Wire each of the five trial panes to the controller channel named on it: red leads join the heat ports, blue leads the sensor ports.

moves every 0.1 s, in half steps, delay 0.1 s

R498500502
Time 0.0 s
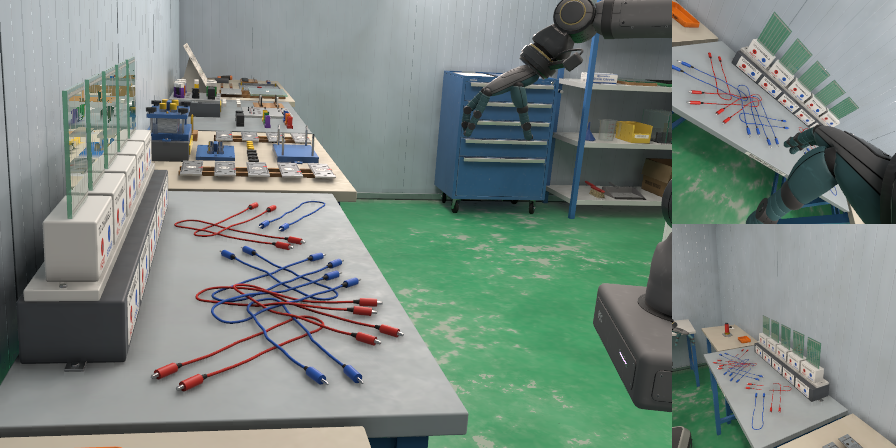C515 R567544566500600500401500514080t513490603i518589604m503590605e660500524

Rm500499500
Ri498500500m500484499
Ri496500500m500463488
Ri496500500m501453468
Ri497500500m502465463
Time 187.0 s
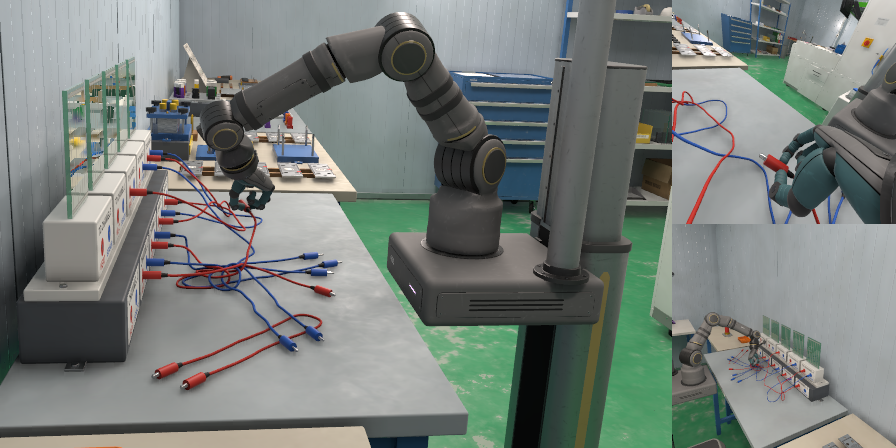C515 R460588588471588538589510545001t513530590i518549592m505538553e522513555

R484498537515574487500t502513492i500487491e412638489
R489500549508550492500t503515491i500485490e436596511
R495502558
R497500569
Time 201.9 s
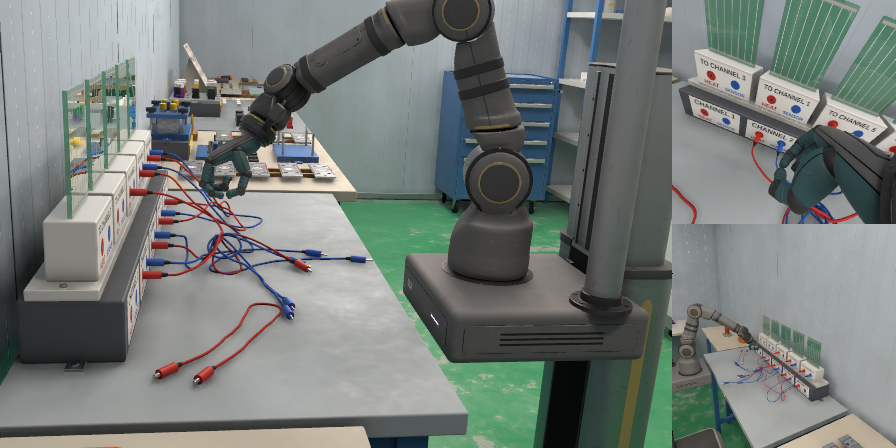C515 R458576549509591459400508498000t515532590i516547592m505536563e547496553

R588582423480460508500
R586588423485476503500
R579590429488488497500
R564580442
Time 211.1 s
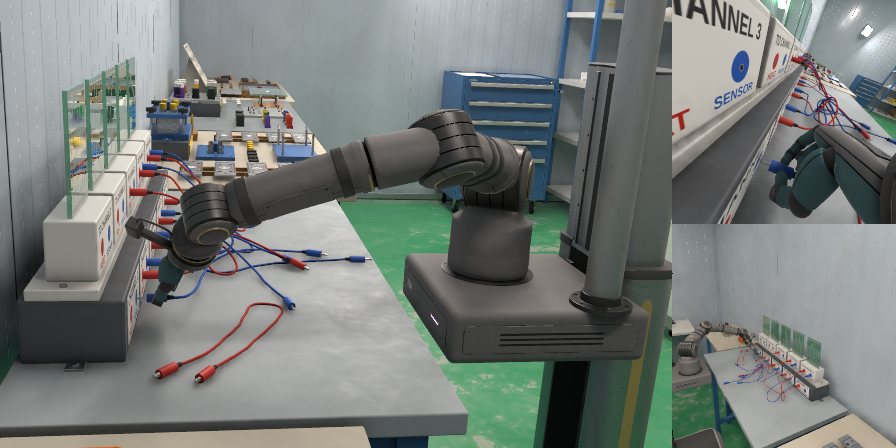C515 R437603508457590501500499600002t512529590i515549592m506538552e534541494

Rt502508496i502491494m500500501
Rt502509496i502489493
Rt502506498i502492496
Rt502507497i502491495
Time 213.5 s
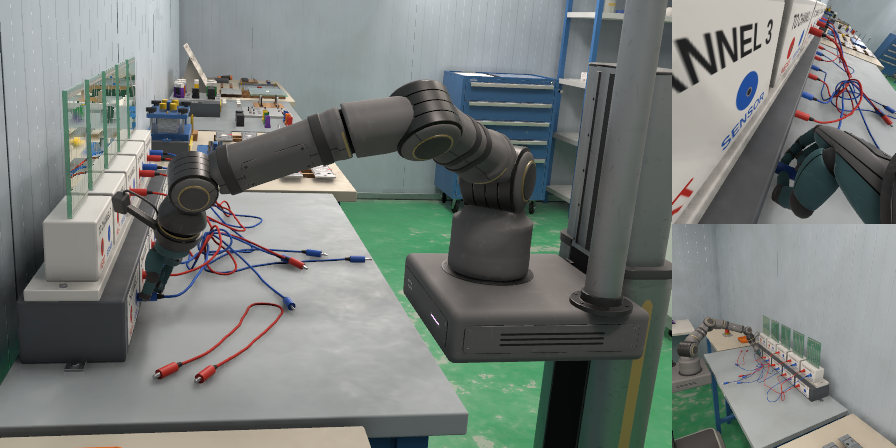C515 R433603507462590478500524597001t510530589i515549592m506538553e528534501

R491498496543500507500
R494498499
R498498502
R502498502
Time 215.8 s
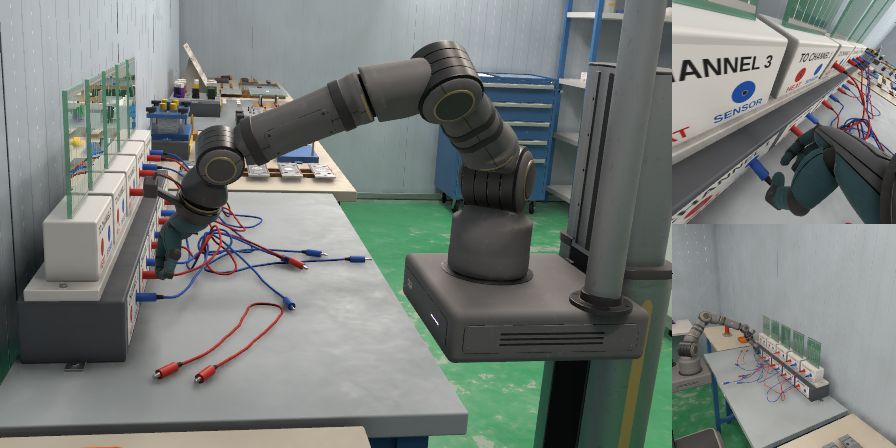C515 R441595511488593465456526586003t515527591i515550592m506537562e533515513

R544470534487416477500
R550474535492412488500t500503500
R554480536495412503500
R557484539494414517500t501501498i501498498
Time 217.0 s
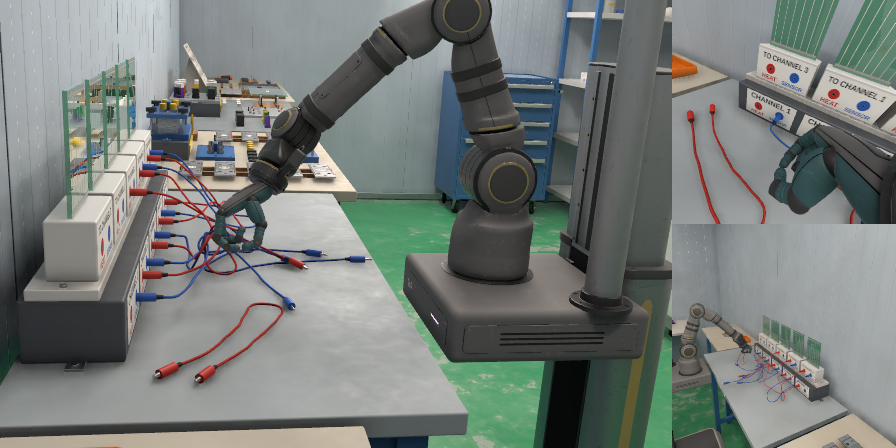C515 R467590528517588456402509481000t515532590i516547591m505537562e544497549

R574556547
R563558532492492500500
R539546517
R521532509
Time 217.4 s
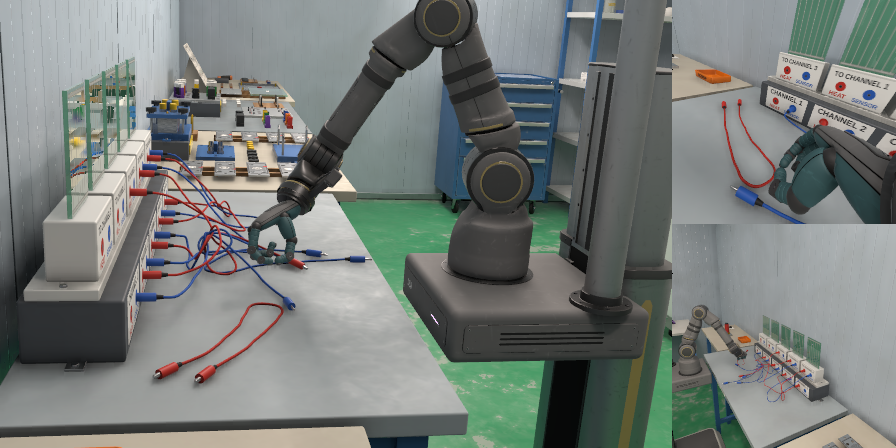C515 R479598535517584449406499467000t515532590i516547591m505537562e539499553

R510516502
hold
R500502500
hold
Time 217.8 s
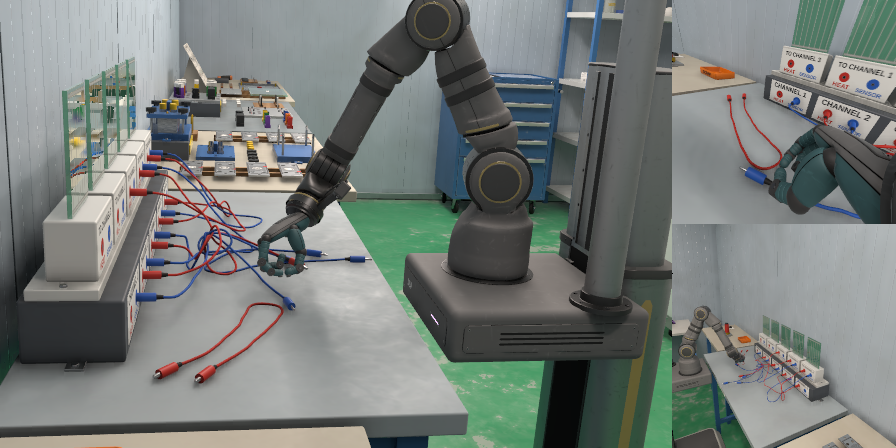C515 R482602536518584449406500466000t515532590i516547591m505537562e537500554

hold
hold
R505502489
R507508477
R511520470
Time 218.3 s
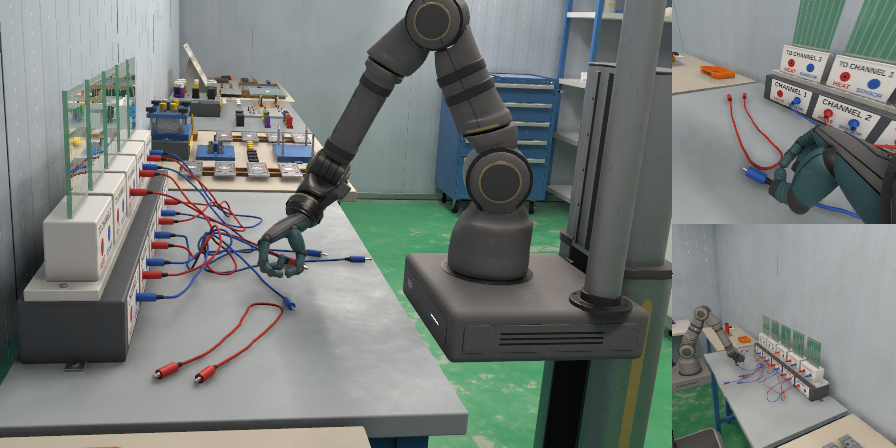C515 R482603536518584449406500466000t515532590i516547591m505537562e537500554

R511532470t500497500i500503500
R509534479t500493500i499507500
R505528487
R501518494
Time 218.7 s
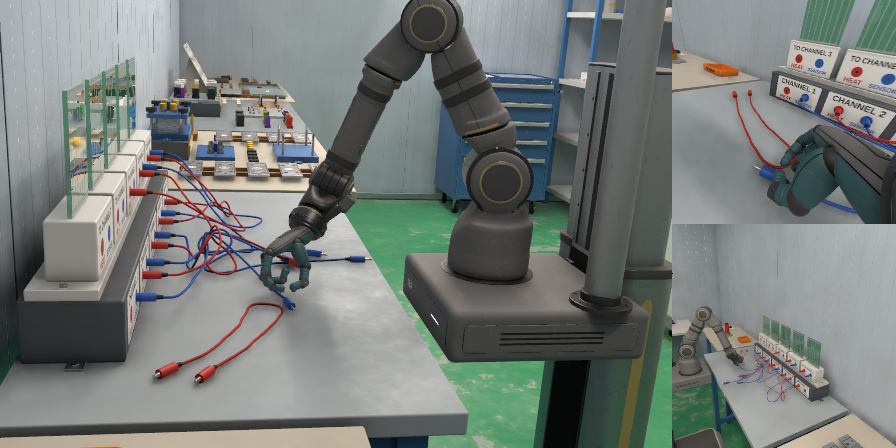C515 R484607531518584449406500466003t515528590i515551591m505537562e535501553

R500514498
R500514500
R500516502
R498516502
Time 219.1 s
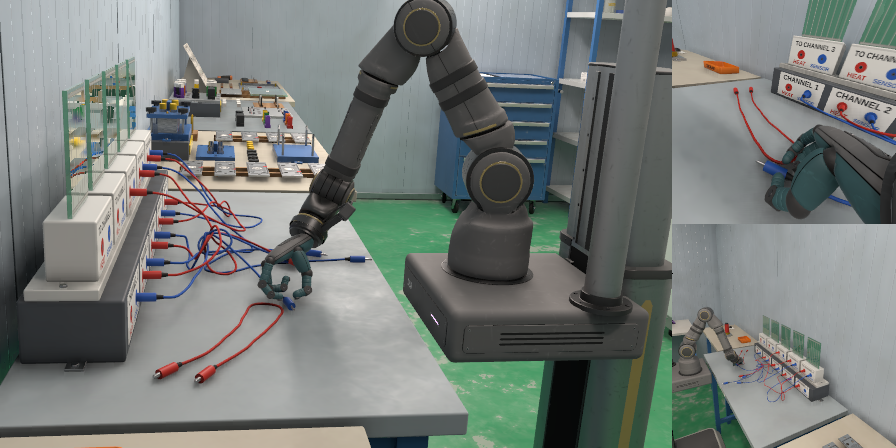C515 R484610531518584449406500466007t515525590i515554591m505537562e532502553

R498512502
hold
hold
hold
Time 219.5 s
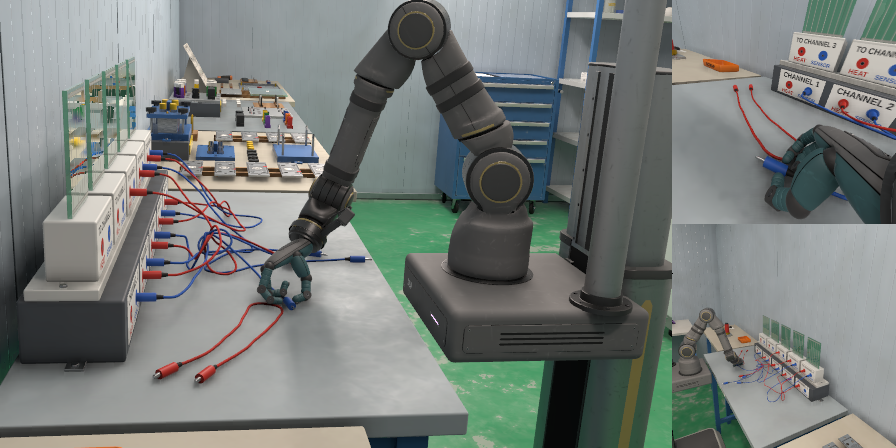C515 R484612531518584449406500466007t515525590i515554591m505537562e530504554

Rt500505500i500496501
hold
Ri501496500
Rt500498500i501495500
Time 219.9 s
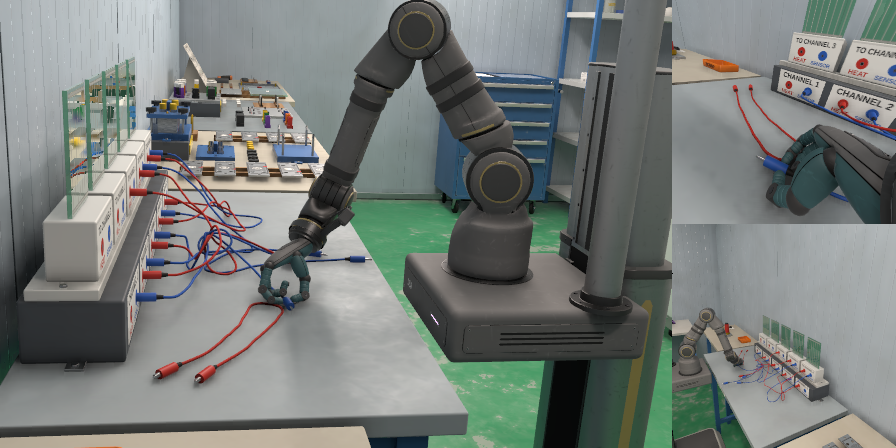C515 R484612531518584449406500466003t515528591i515552592m505537562e530504554

Rt500500499i500497499
Rt501505497i501494497m500500498
Rt501510495i502491494m500500497
Rt501510496i502490495
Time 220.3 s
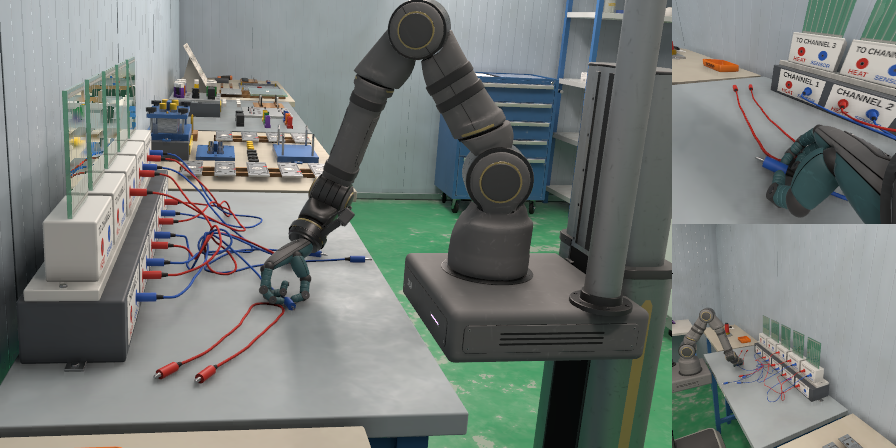C515 R484612531518584449406500466002t515528590i515549591m505537561e530504554

Rm500500497
R500500500
Rm500500497
Rt501510495
hold
Rm500500498
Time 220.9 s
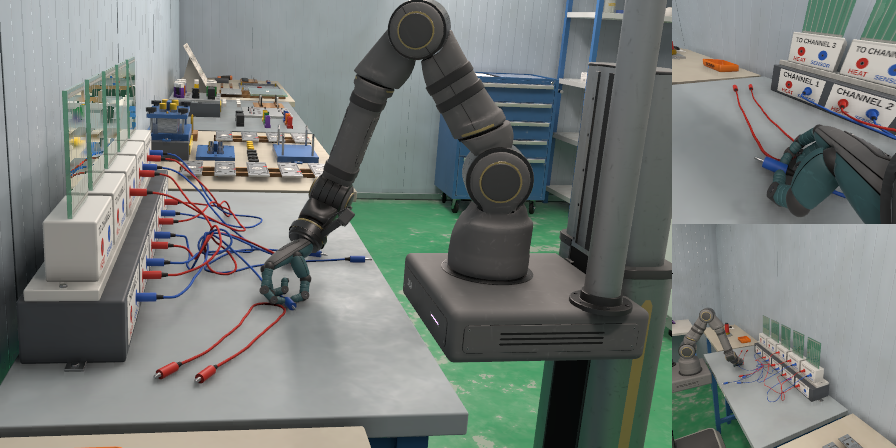C515 R484612531518584449406500466001t515529590i516549591m505537557e530504554

R500498500t501512494i501489493m500500498
R498488502t502516492i502485491m500500498
R491474502t502516491i501484490m500501498
R477448509t502513493i498488493
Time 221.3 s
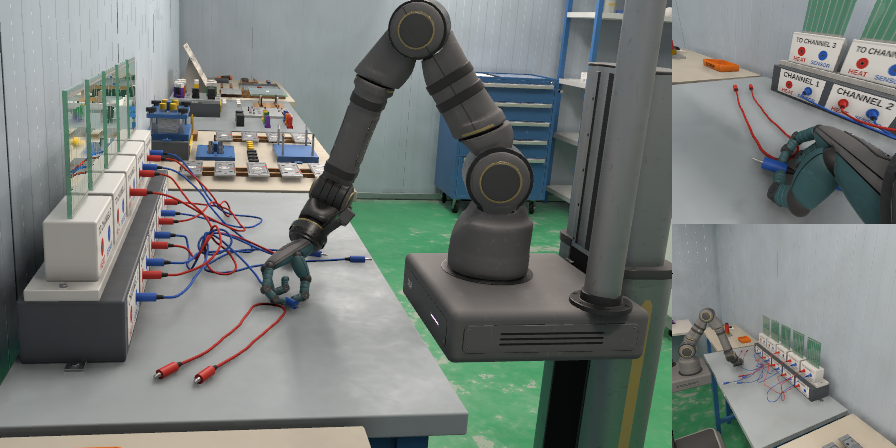C515 R484612531518584449406500466001t514529590i519549592m505537554e530503554

R460422516500502500500t502508496i500492496m500501498
R437402525500508498500
R422392530503516497500
R413400532510536490500
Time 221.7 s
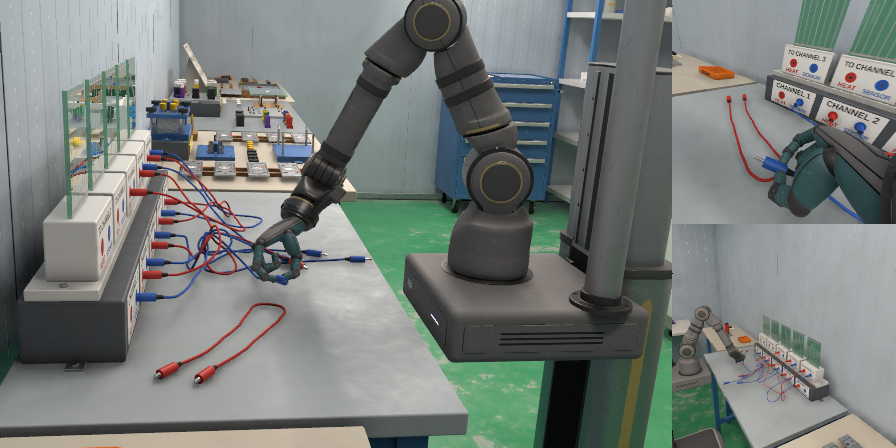C515 R479601533518584449406500467001t514529590i517548592m505538552e537500553

R411412532518554483500
R416428529521572478500
R418438527520580474500i501492495m500500501
R421450526516586475500t501510495i501490494
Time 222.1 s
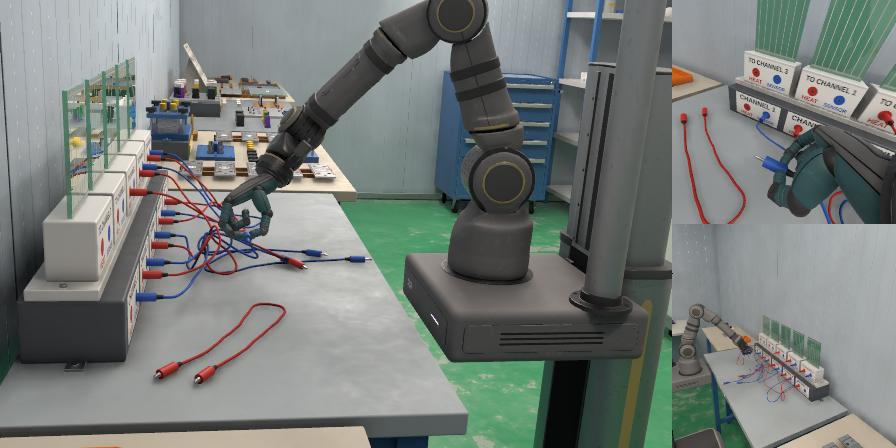C515 R465586538513587452401510491002t514529590i516549592m505538552e545497551

R421458524511590478500t502512494i502489493
R423468524507594485500t502513493i503487492
R427476523503596495500t502515492i503486491
R430484522503596505500t502516491i503485490
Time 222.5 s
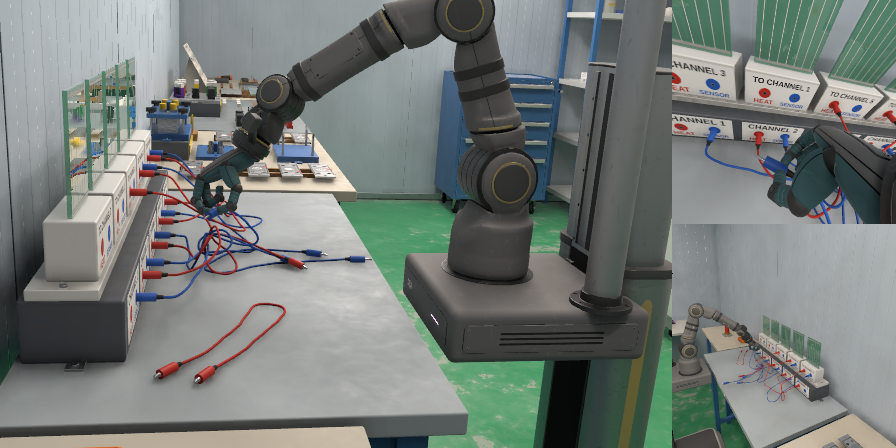C515 R452579542502589455411522539001t514529590i515548592m505538553e545497547

R433492518503594513500
R435500515507592522500
R438504511512590527500
R441506508516582530500
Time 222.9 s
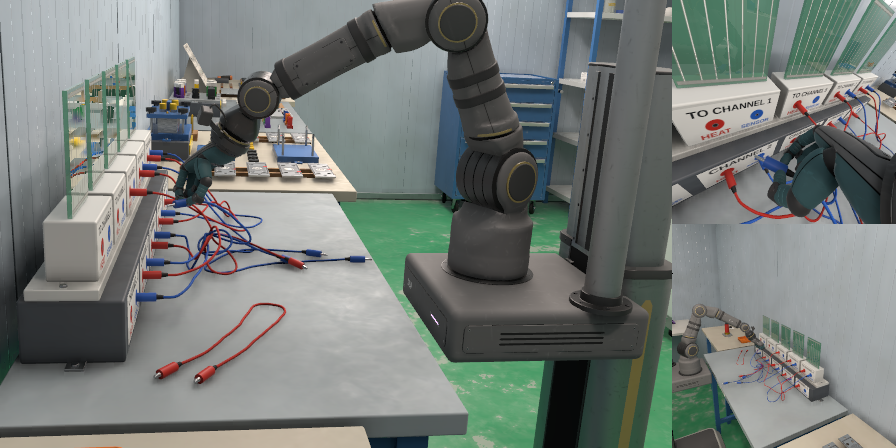C515 R440577545476589462442518579001t514529590i516548592m505538553e540500537

R446508505518574529500
R453510500516560522500
R462512498513546515500
R474510498507530508500
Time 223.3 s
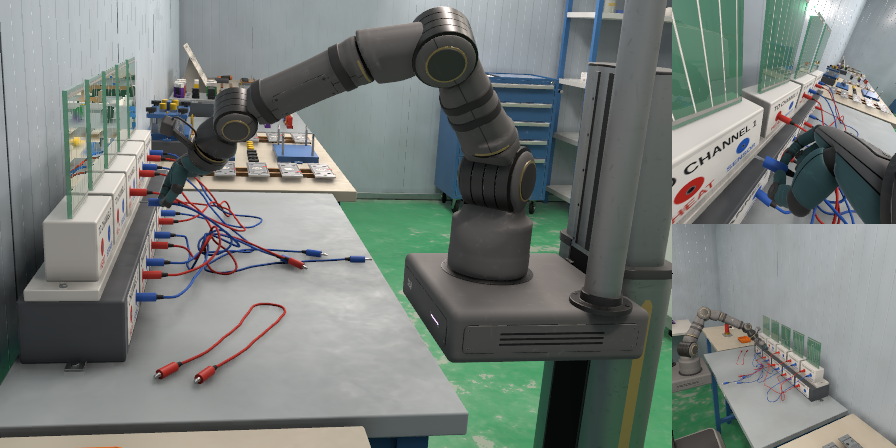C515 R429578547450585488482503598001t514529590i516548592m505538553e532514514

R485508501503518503500
R493504503t501515492i502486491
Rt501510495i501490494m500500499
Rt501507497i501492496
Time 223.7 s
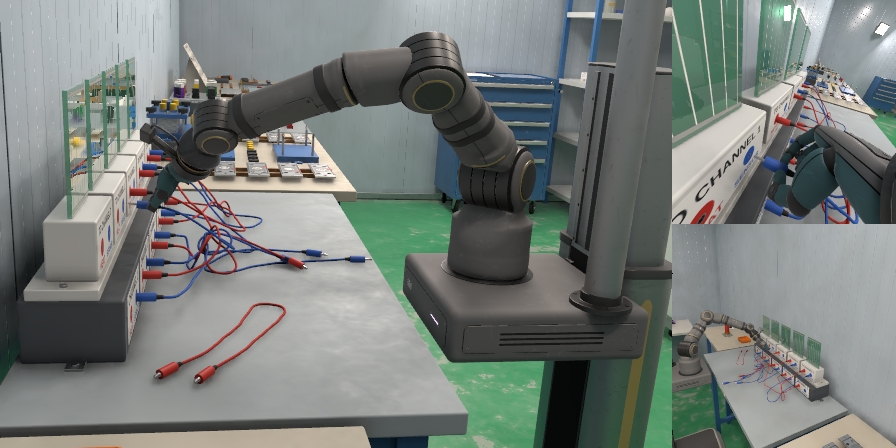C515 R426580547447585496492500600001t514529590i516548592m505538553e530518512

hold
hold
hold
R498498502502498490500
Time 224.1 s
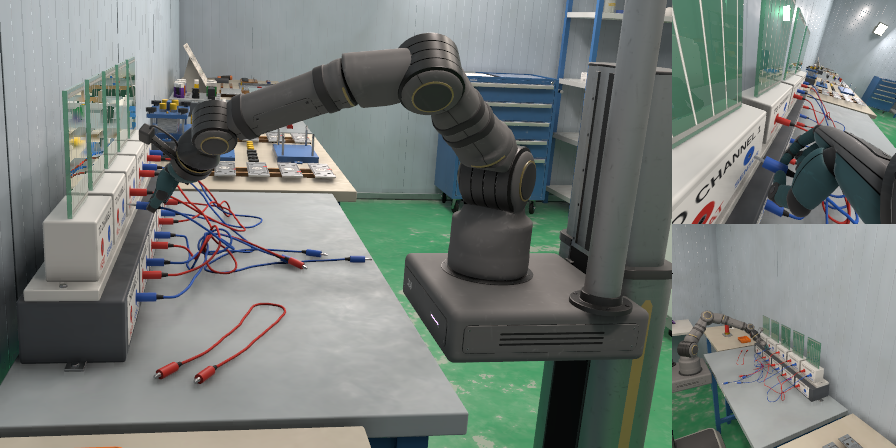C515 R426580547447585496492500600002t514529590i516548592m505538552e530518512

R498498502502496480500
R494498501502496480500
R489498502501498486500t501508496i501492495m500500501
R486500499t501509496i501491495
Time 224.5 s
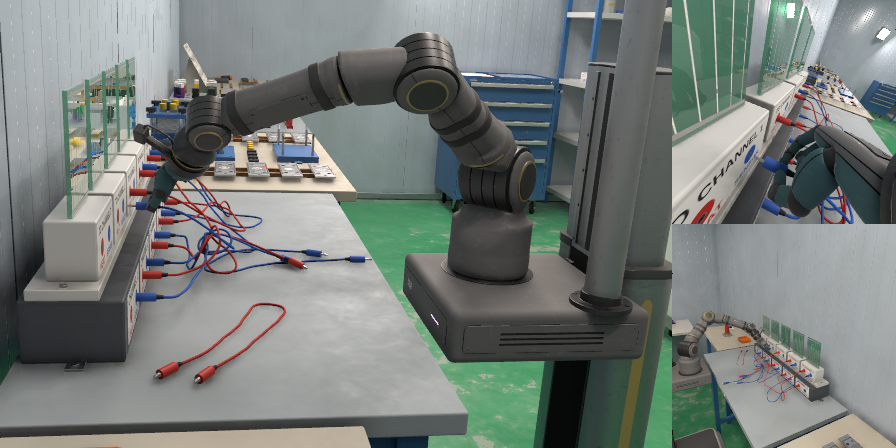C515 R426580547453588496491500600002t514529590i516548592m505538552e528518514

R484500499
R486500499
hold
Rt501510495i502490494
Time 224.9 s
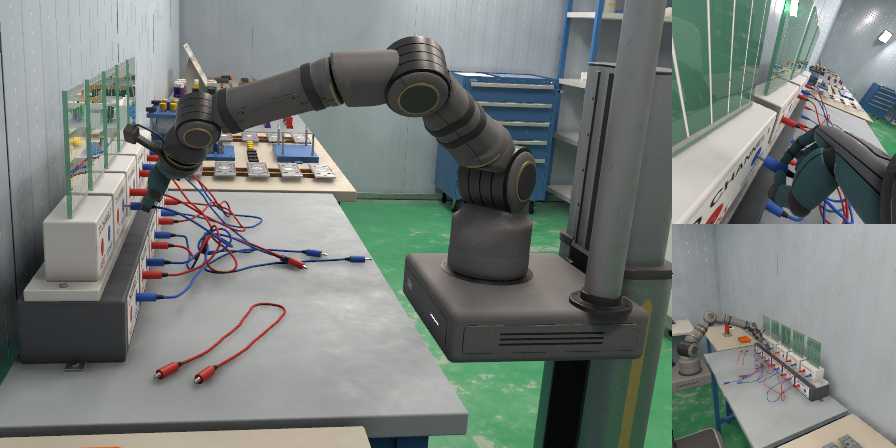C515 R424580547456590496491500600001t514529590i516548592m505538553e525520515

Rt501511494i502489493
R496500499t502513493i502487492
Rt502514492i501486491
Rt503516491i502485489
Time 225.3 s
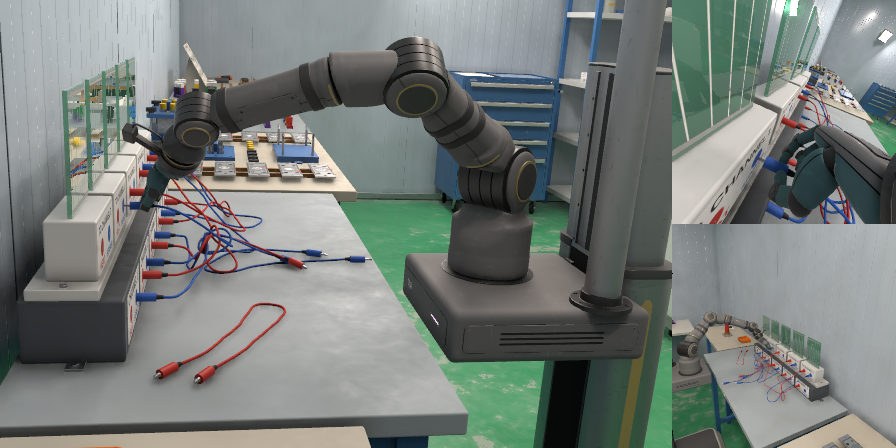C515 R424580547456590496491500600001t513529590i516549592m505538553e525520515

Ri503484489
hold
R494500501492502498500t503518490i504483488
R484500499473504494500t503518489i504482487
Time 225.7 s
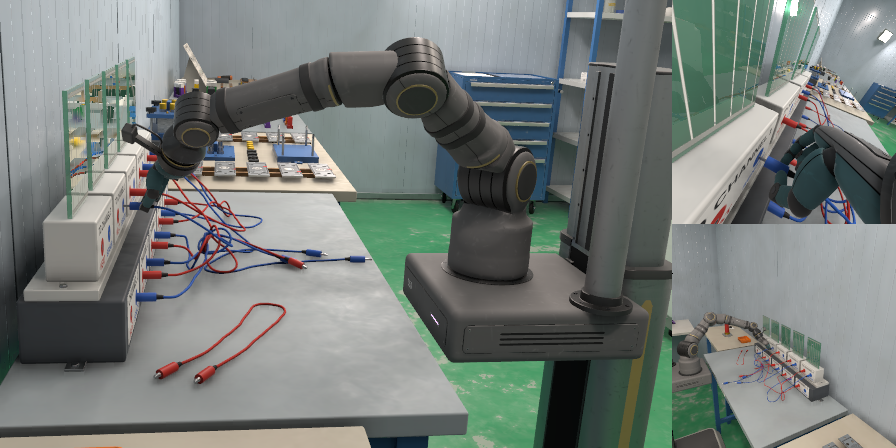C515 R424580546456590496491500600001t513529590i515549592m505538553e525520515

R478500497453506492500
R480498500439506491500
R484496499450502493500
R486498497488500499500
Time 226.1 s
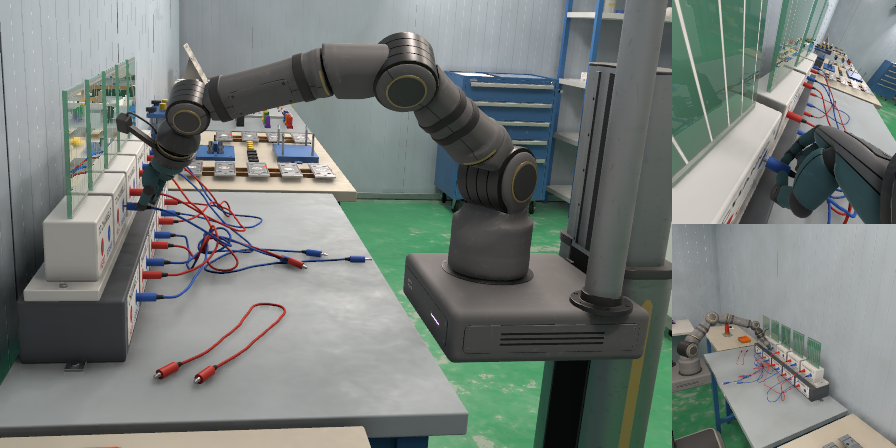C515 R422580546459589480494520598001t511530590i515549592m505538553e521518522

R487498495530498504500
R489500494559498509500
R488500491554498508500
R487500495514500503500
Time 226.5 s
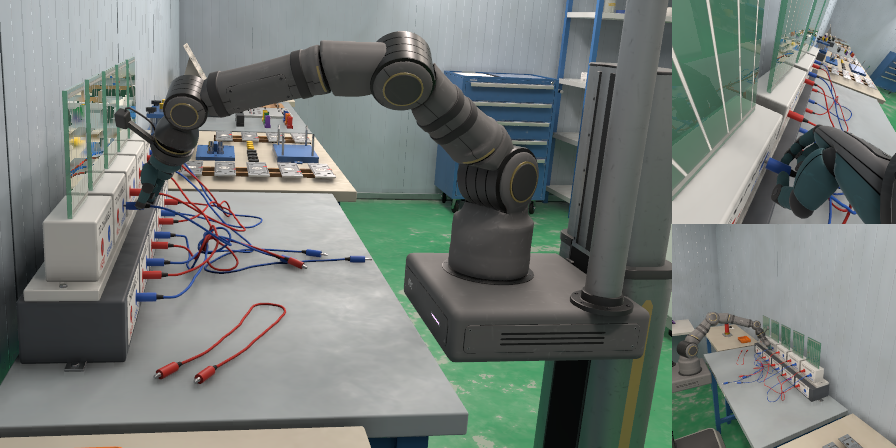C515 R422580546458589483494516599001t510530589i515549592m505538553e521519521

R486500497472500498500
R485500501442500494500
R490498500448498493500
R490498498486498499500
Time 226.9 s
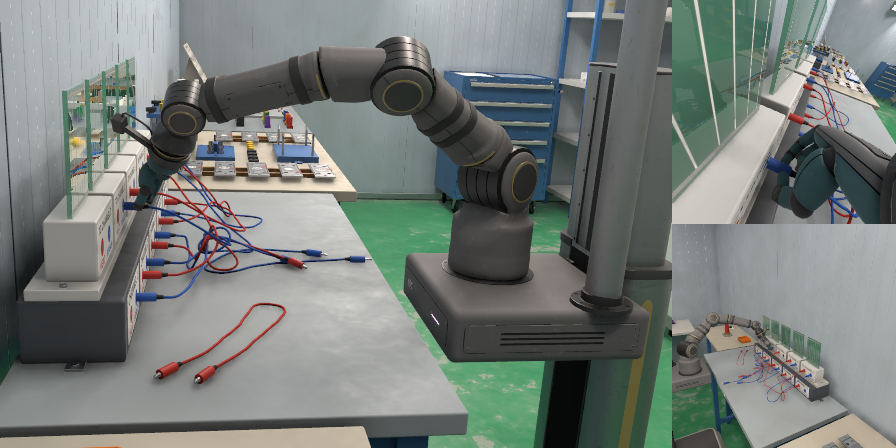C515 R421580546458589481495518598001t510530589i515549592m505538553e520519522

R489498495528498504500
R489500494558498508500
R490500492561498509500
R489498494543498507500t507517490
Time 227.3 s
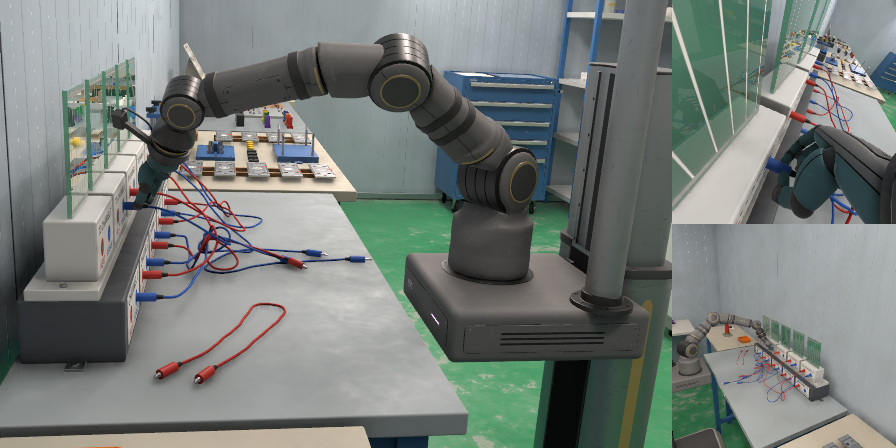C515 R421580546458589484495516599001t510530589i515549592m505538553e520520521

R491498496
R496498499
R498500500
hold
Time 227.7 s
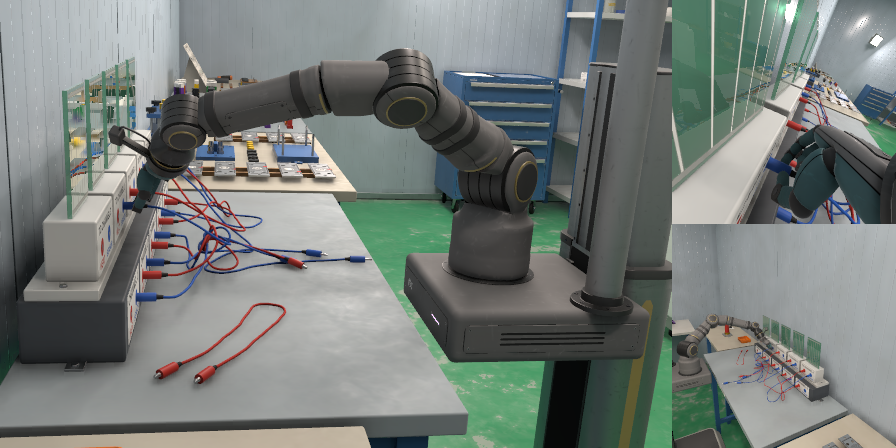C515 R421580546456590500494497600001t511530589i515549592m505538553e521524515

R498500500
hold
hold
R490500498478500497500
R484500499454500494500
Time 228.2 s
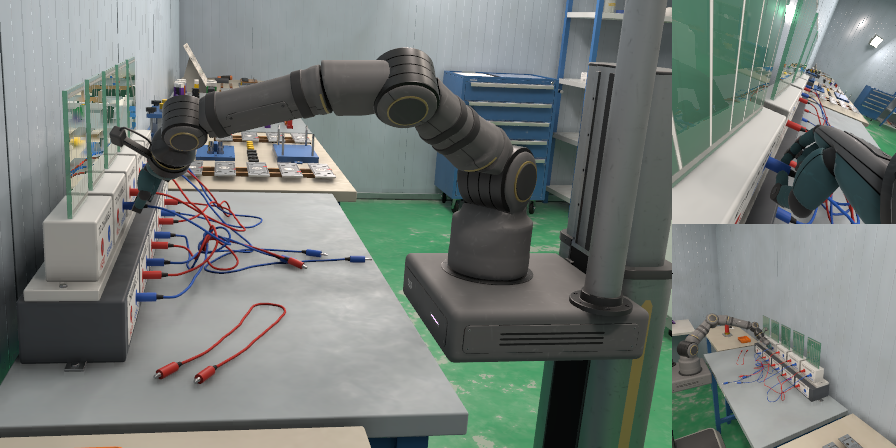C515 R421580546456590499494498600001t512530590i515549591m505538553e522523515

R482498498434500492500
R482498498434500492500
R482498496472500498500
R485498495516498503500
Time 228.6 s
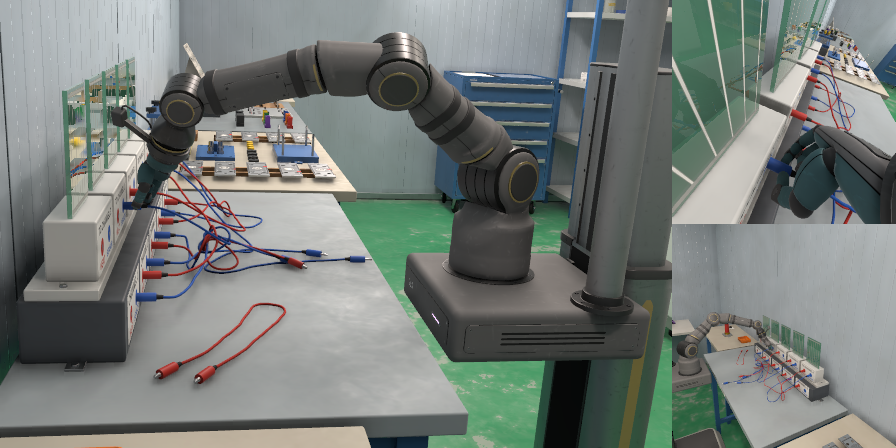C515 R420580545460587473496528596001t511530589i515549591m505538553e519519524

R485498493551498509500
R487498493563498510500
R487498493549498509500
hold
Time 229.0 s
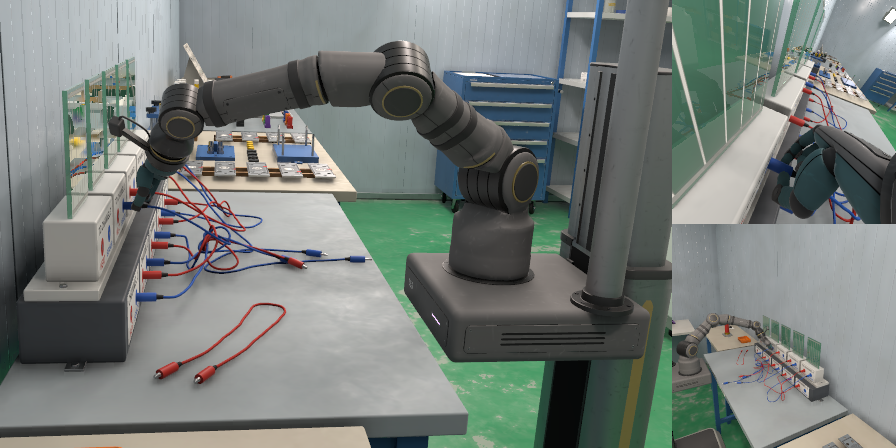C515 R420580546456590496495501600001t510530589i515549591m505538553e521523517

R492498498512498503500
R496500499
R498500500
hold
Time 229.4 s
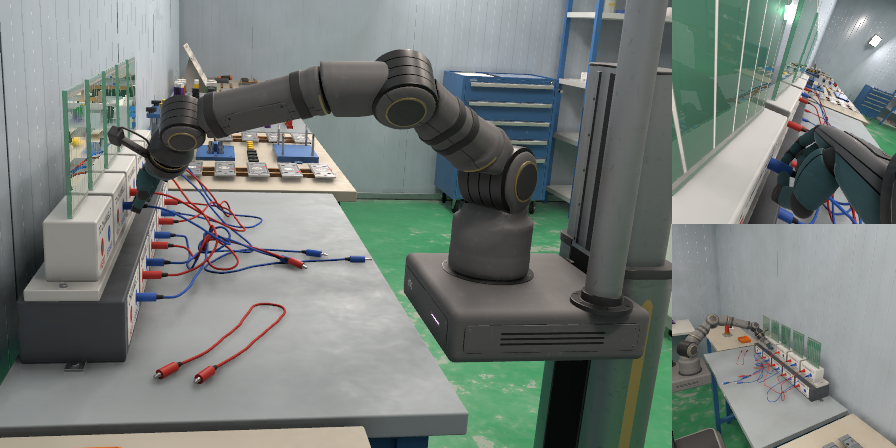C515 R420580546455589501494496600001t511530589i515549592m505538553e521524515

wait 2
Rt504514493i503486492
R496498499t502505498i501495498
R498500500t500499500i500501500
R498498500t500498500
R500492498500498500500t500498500i500501499
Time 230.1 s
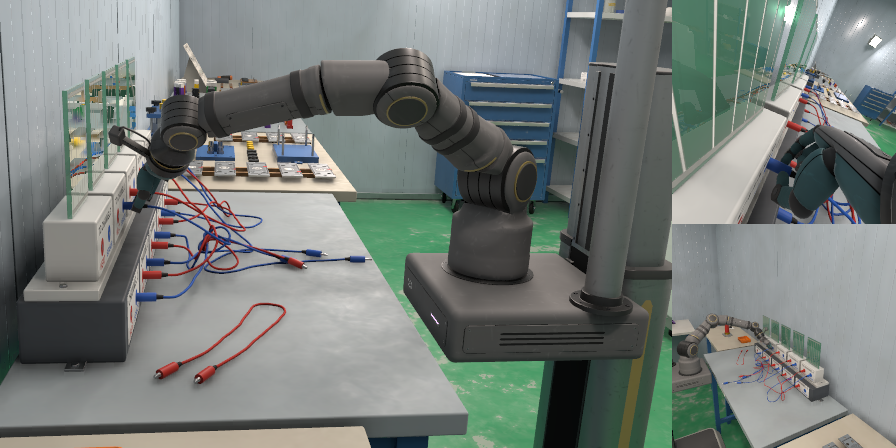C515 R420579546455589501494496600002t511529589i515550592m505538553e522524515

R503478495500496500500t500498500i500501500
R511456486500490502500t500494501i499506500m500500501
R522434476500484502500t502495500i499507499m500499504
R534414458500478502500t503496500i500505499m500500505
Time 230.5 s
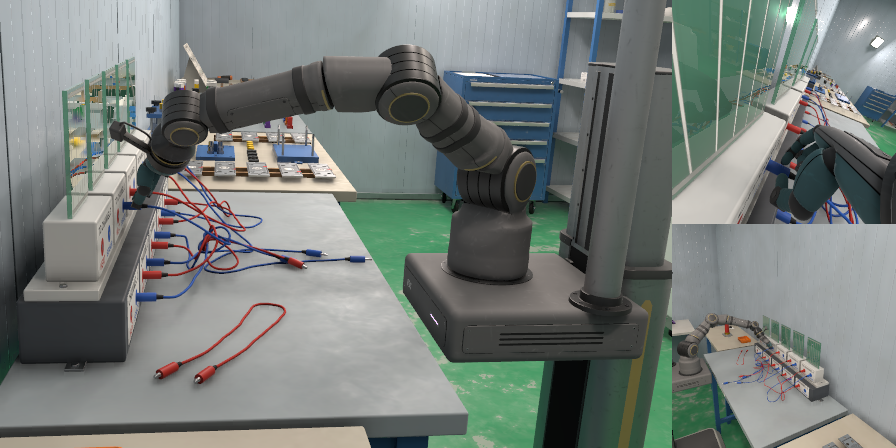C515 R421577545455589500492496600006t511526590i515553592m505538553e523522515

R544402438498472502500t503498501i500501500m500500505
R553404415497466503500t502499501m500500505
R559416400497462503500m500499504
R564442387497460503500m500499503
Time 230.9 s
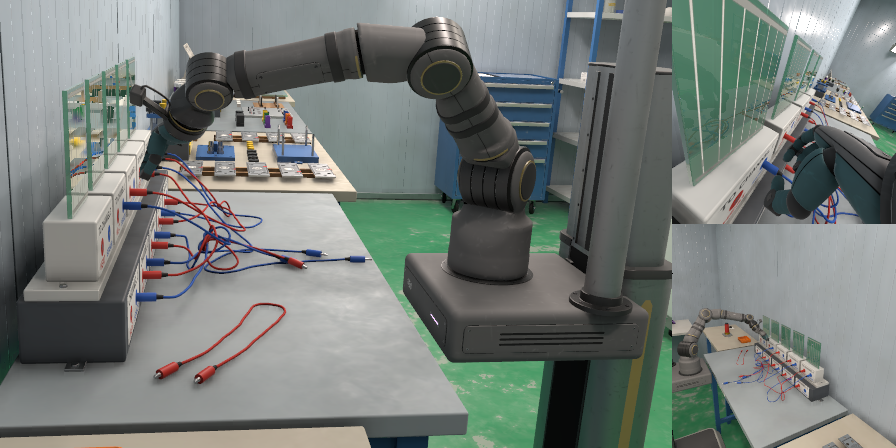C515 R427562535454589492478497597012t514522590i514557592m505538559e534511516

R563468379497458503500
R564502375495456503500
R562530374495456503500
R557558379495458503500
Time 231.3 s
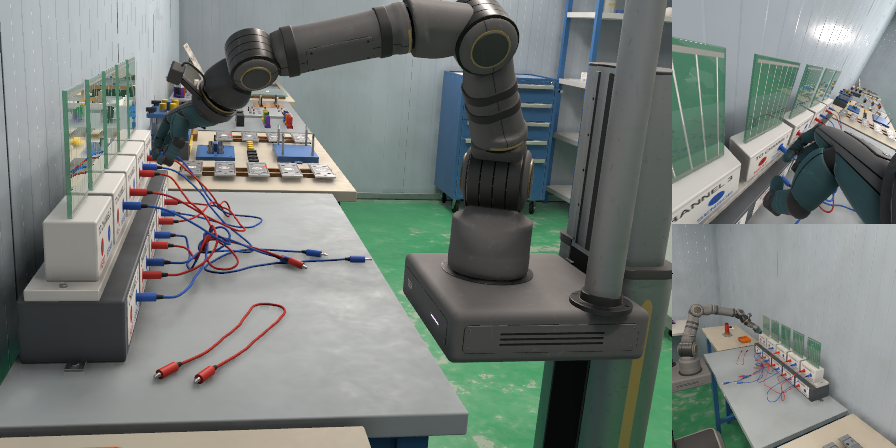C515 R437555516455587480456497590012t514522591i514557592m505537562e548504518

R551578386495462503500
R545596395493464503500
R542608403493466503500
R538616410496468501500
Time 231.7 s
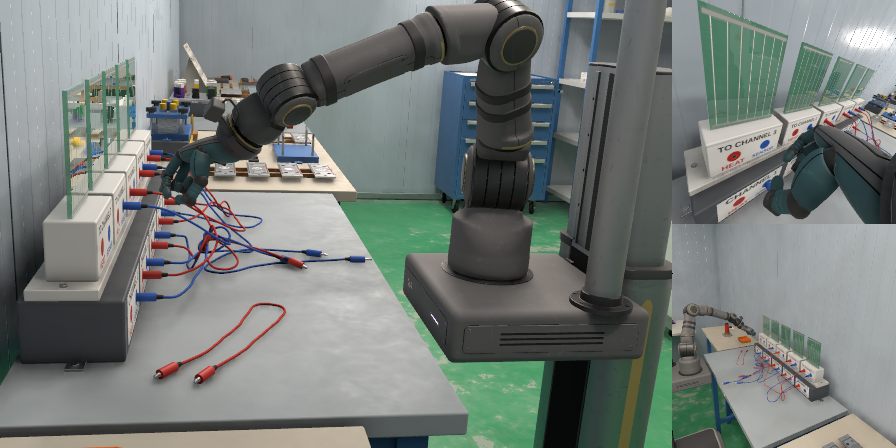C515 R446566496459586469437498577012t514522591i514557592m505537562e554503516

R534620419496470501500
R528622428496474501500
R521620439496476499500
R514606454498480500500
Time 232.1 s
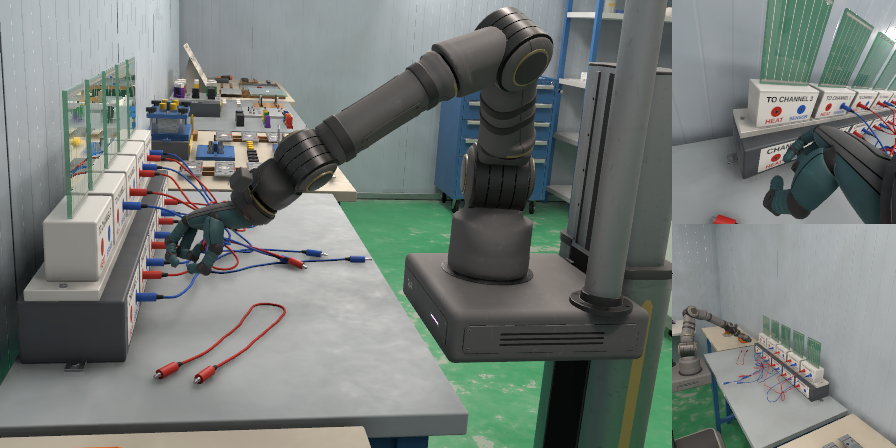C515 R452585481464584460424499565012t514522591i514557592m505537562e555510507

R509586467498482500500
R504558480
R500532490498492500500
hold
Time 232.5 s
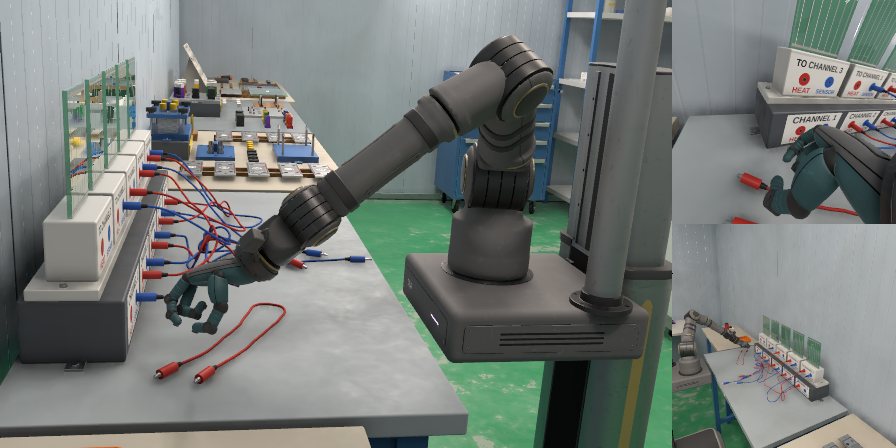C515 R454601474469584456418500557012t514522591i514557592m505537562e554518499

R498504500
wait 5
R499498504
hold
hold
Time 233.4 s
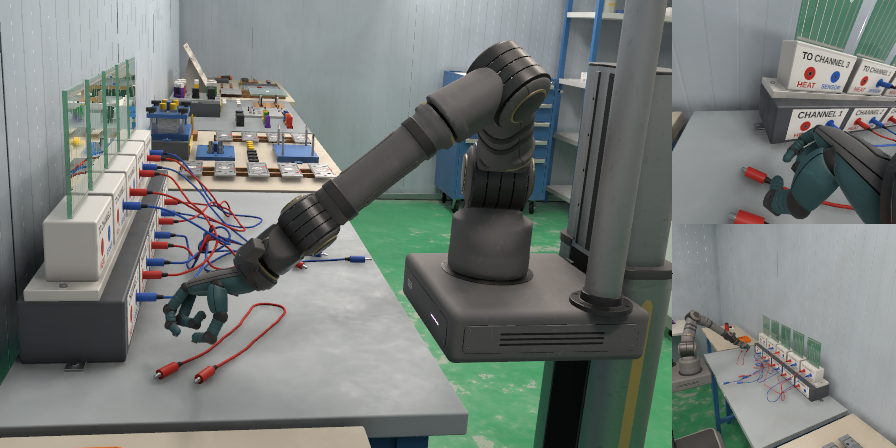C515 R454603474470584455417500556012t514522591i514557592m505537562e553519498

hold
R492508492500498500500
R483518482500496500500
R479536473500494500500
R479548473500494500500
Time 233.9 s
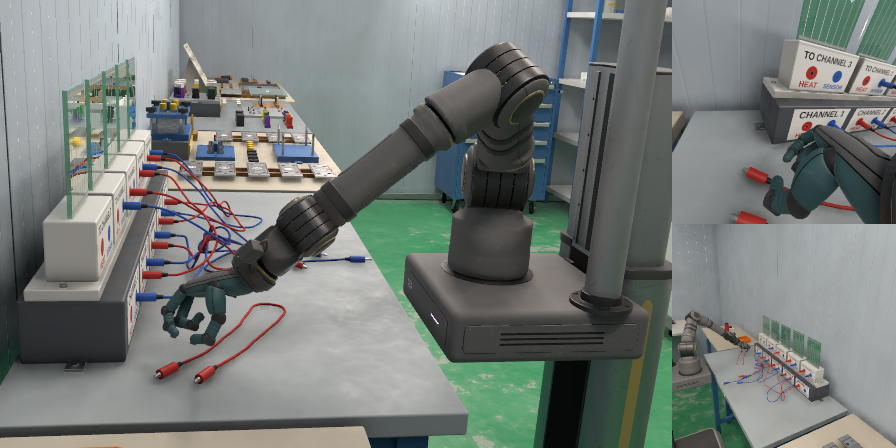C515 R453603473470584455417500555012t514522591i514557592m505537562e552520498

R485548482
R492538492
hold
R500508500
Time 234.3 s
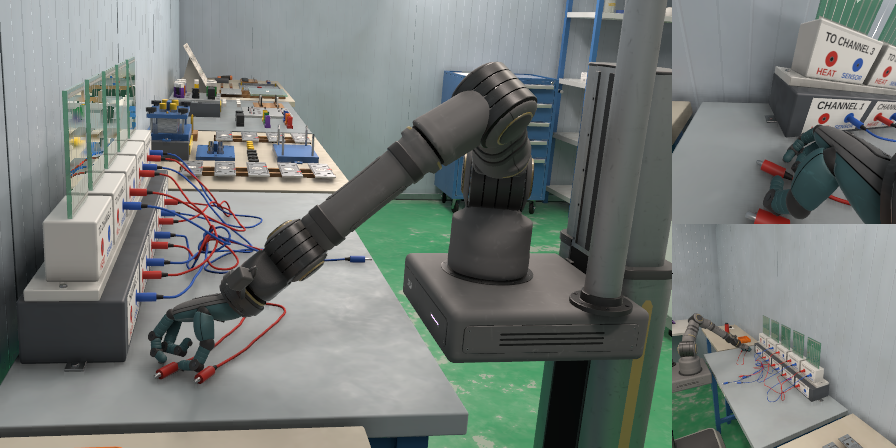C515 R451611469471584454415500553012t514522591i514557592m505537562e549526494

hold
Rt500503500i500497500
Rt500505500i500495500
hold
